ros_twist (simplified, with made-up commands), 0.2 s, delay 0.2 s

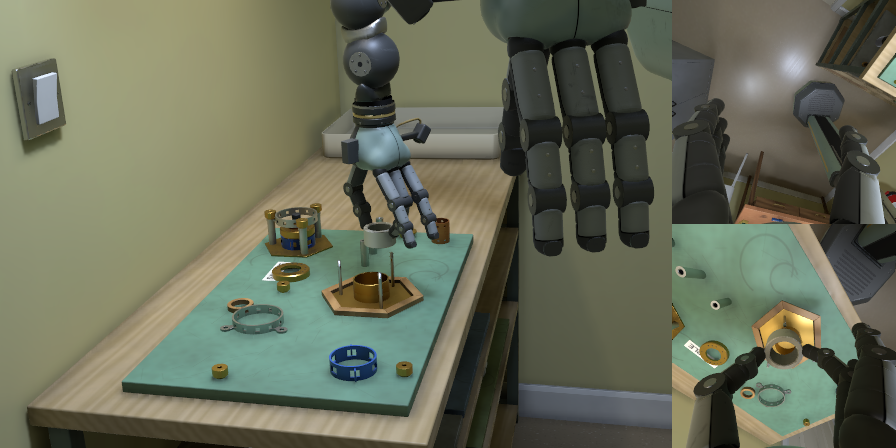R 398 -304 123, -1 -1 -100, -58 81 0, 41, tips 0 -30 145, 23 82 144, 0 28 146, -23 84 143. L 380 412 382, 0 0 -100, 0 -100 0, 126, tips 0 76 145, 23 -74 147, 0 -74 147, -23 -74 147. Base. Camera 543 924 540, -6 -95 -32, -99 9 -6

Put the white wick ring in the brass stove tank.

right_twist: {linear: {x: 0.006, y: 0.008, z: -0.090}, angular: {x: 0.00, y: -0.01, z: 0.03}}
right_gripper: {position: 0.026}
right_thumb: {thumb_x: 0.000, thumb_y: 0.000, thumb_z: 0.000}
right_index: {index_x: 0.000, index_y: -0.007, index_z: 0.002}
right_middle: {middle_x: 0.000, middle_y: 0.000, middle_z: 0.000}
right_ring: {ring_x: 0.000, ring_y: 0.000, ring_z: 0.000}
left_twist: {linear: {x: -0.004, y: -0.002, z: 0.002}, angular: {x: 0.00, y: 0.00, z: 0.00}}
left_gripper: {position: 0.126}
left_thumb: {thumb_x: 0.000, thumb_y: 0.000, thumb_z: 0.000}
left_index: {index_x: 0.000, index_y: 0.000, index_z: 0.000}
left_middle: {middle_x: 0.000, middle_y: 0.000, middle_z: 0.000}
left_ring: {ring_x: 0.000, ring_y: 0.000, ring_z: 0.000}
cmd_vel: {linear: {x: 0.000, y: 0.000}, angular: {z: 0.00}}
